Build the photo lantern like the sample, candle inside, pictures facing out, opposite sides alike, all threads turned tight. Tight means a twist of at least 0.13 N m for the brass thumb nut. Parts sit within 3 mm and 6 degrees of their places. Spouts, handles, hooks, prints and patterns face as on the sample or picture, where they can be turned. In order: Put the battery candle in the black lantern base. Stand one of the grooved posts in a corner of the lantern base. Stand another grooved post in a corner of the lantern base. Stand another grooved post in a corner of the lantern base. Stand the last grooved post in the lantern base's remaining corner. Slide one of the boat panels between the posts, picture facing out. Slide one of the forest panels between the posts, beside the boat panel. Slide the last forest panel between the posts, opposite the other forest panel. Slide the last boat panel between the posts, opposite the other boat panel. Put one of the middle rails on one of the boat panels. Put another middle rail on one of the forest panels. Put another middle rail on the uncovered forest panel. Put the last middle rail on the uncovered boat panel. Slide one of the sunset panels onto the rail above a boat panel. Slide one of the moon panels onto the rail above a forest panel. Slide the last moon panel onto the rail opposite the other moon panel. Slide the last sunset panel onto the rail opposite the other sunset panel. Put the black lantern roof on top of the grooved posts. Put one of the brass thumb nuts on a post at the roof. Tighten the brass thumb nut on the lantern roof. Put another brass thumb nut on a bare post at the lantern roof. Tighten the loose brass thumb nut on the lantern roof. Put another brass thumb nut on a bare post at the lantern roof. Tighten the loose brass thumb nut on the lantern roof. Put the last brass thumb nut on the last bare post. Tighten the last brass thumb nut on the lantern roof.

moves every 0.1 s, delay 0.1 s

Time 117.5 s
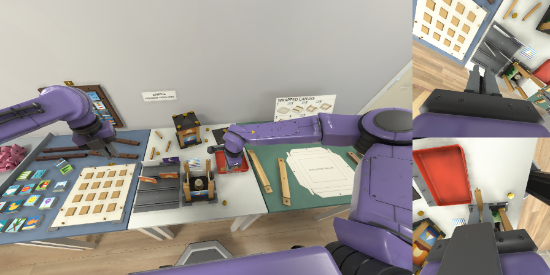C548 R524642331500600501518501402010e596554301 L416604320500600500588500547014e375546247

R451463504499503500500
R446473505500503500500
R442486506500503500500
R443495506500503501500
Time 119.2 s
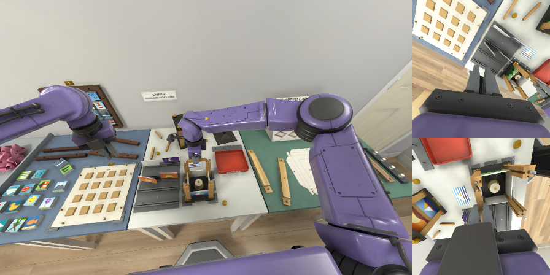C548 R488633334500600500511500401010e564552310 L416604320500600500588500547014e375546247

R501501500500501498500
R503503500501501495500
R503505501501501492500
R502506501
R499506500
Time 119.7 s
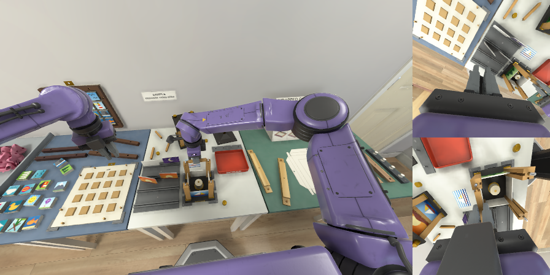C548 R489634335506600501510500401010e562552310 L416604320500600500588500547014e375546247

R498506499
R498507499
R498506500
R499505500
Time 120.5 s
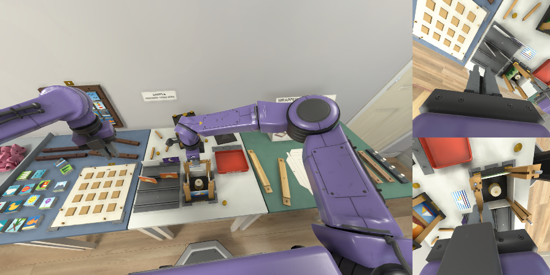C548 R488638334507600501510500401010e559553311 L416604320500600500588500547014e375546247

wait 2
R500502500500500501500
R500505500500500503500
R501514500500500505500
R501522500499500506500
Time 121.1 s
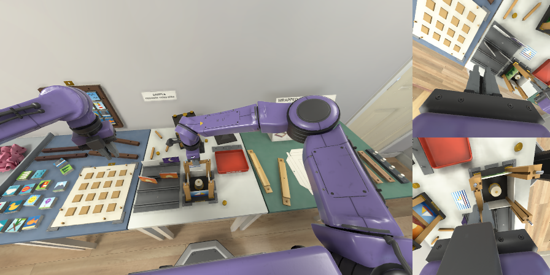C548 R488638334506600501510500401010e560554311 L416604320500600500588500547014e375546247

R502531500499500505500
R501535500
R500533500
R500526500
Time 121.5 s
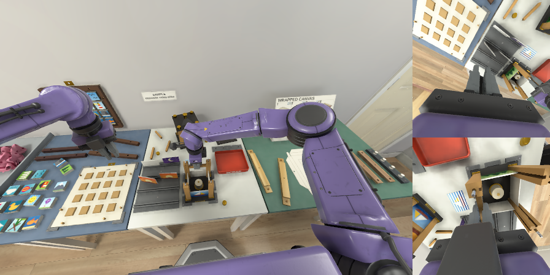C548 R489647334500600500510500400010e562560312 L416604320500600500588500547014e375546247

R500517500
R500510500
hold
hold
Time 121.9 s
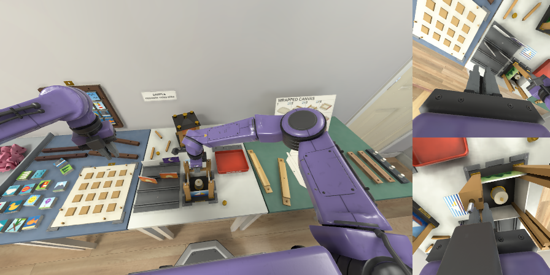C548 R489655335500600500510500400010e561564313 L416604320500600500588500547014e375546247

R500501500500499500500
hold
hold
R500501500500500500512
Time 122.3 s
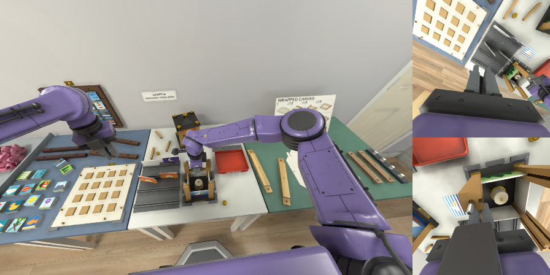C548 R488655335500600500510500401010e561564313 L416604321500600500588500547014e375546248

hold
hold
hold
R501499500
R501495500
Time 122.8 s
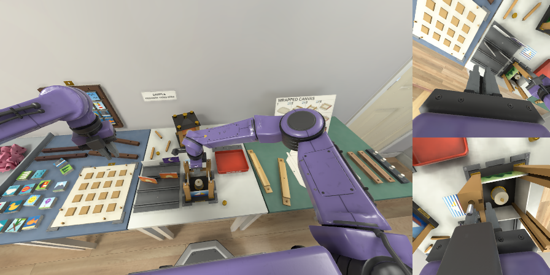C548 R488655334500600500510500401022e561564313 L416604320500600500588500547014e375546247

R501489500
R502479500
R505469500
R511458500
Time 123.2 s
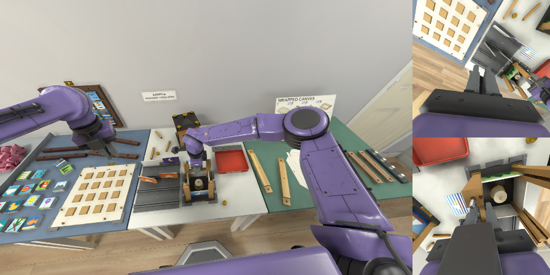C548 R489651335500600500510500401022e562562313 L416604320500600500588500547014e375546247

R518451500
R527450500
R536453501
R545460501
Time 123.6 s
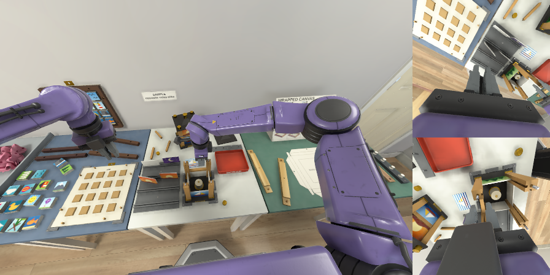C548 R495635335500600500510500401022e569554310 L416604320500600500588500547014e375546247

R551466502
R556471501
R558474501
R559475501
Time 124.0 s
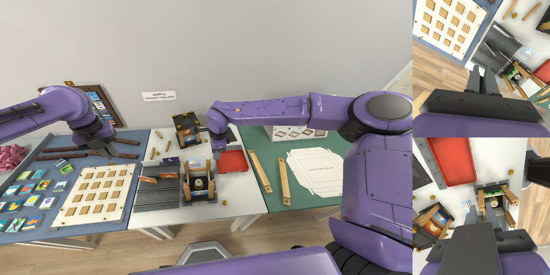C548 R512623335499600501510501401022e585547304 L416604320500600500588500547014e375546247

R560476502
R560476502500501499500
R561477502
R560476501
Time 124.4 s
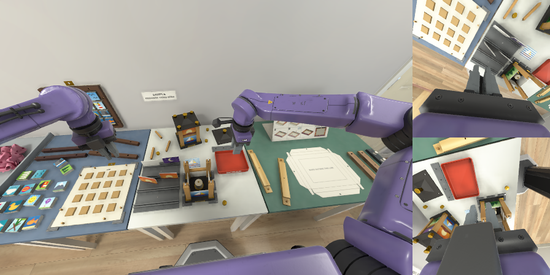C548 R532615336499600501510501401022e601545293 L416604320500600500588500547014e375546247

R560477501
R555478501499501499500
R549481501
R536486501
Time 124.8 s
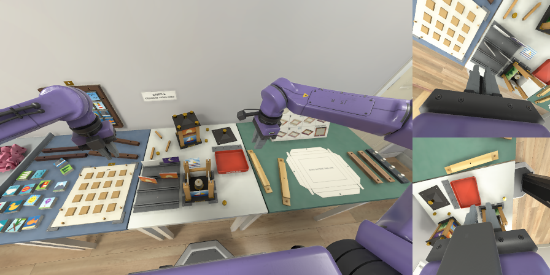C548 R552607337499600501509501400022e614546282 L416604321500600500588500547014e375546247

R525491501
R513496501
R506498501
hold
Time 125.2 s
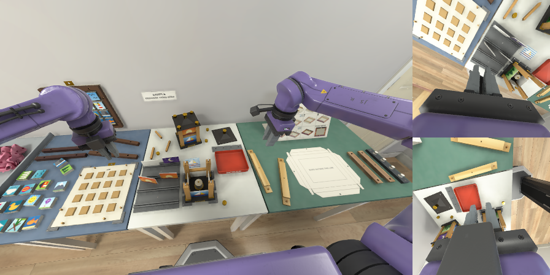C548 R560604337500600500509500400022e618548276 L416604320500600500588500547014e375546247

R501500500500500500500
R500500500
B501500500
B508500500
B521500500
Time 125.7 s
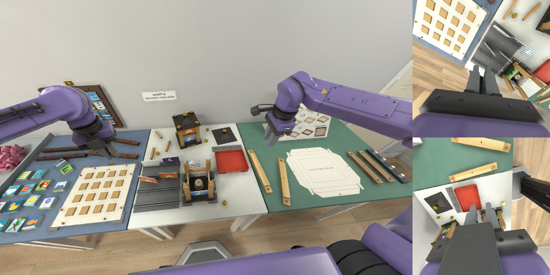C548 R560603337500600500509500400022e618548276 L416604321500600500588500547014e375546247

B537500500
B550500500
B559500500
B563500500
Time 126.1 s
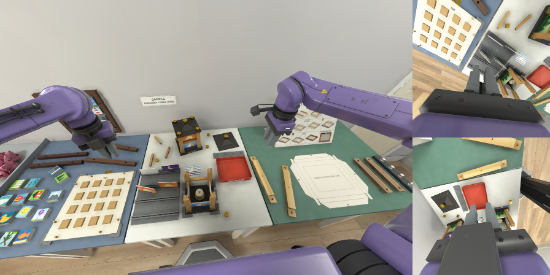C548 R560603337500600501509501400022e618548274 L416603321500600500588500547014e375546245

B561500500
B555500500
B544500499
B530500499
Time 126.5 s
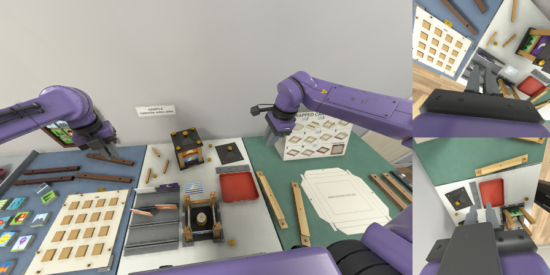C548 R560604337500600500509500400022e618548273 L416604320500600500588500547014e375546244

B514500500
hold
hold
hold
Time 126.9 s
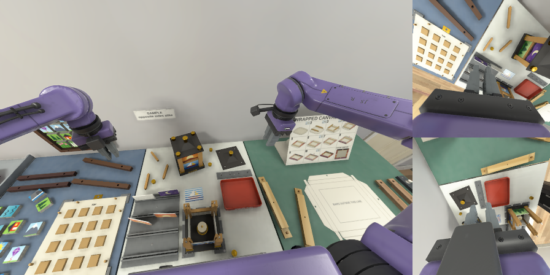C548 R560604337500600500509500400022e618548276 L416604320500600500588500547014e375546247

hold
hold
hold
hold
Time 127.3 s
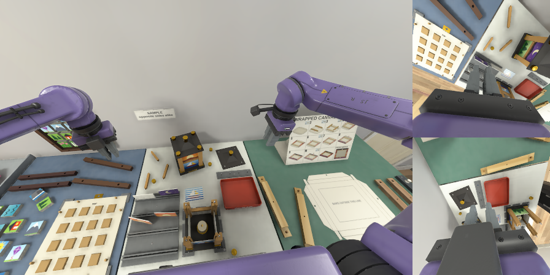C548 R560604337500600500509500400022e618548275 L416604320500600500588500547014e375546247

hold
L500502501500495500500
L501507506500489500513
L502515513500478500500
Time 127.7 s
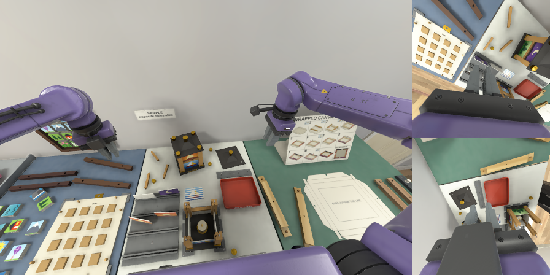C548 R560603337500600500509500400022e618548276 L416604321500600500587500549014e375546248

L503521519500467500500
L504527524500456500500
L504531527500448500500e518491528
L505534529500444500500e520492530
